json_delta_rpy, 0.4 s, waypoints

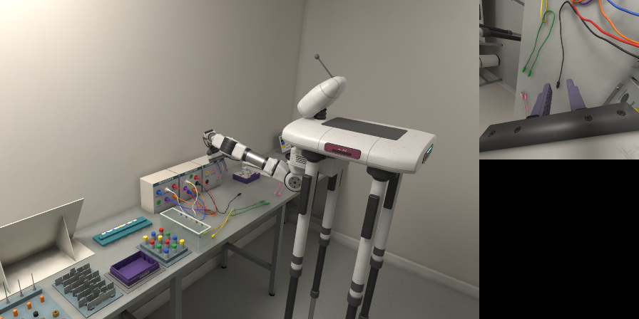R 781 -124 176, -46 -3 -89, 76 50 -41, 29. Base. Camera -394 1360 966, 54 -76 -35, -80 -60 6

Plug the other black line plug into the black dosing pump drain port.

{"arm": {"position": {"x": -24.2, "y": -35.3, "z": -2.0}, "rotation": {"roll": 3.4, "pitch": -6.4, "yaw": 44.8}}, "base": {"forward": 0.1, "left": 0.0, "turn_left": 0.0}}
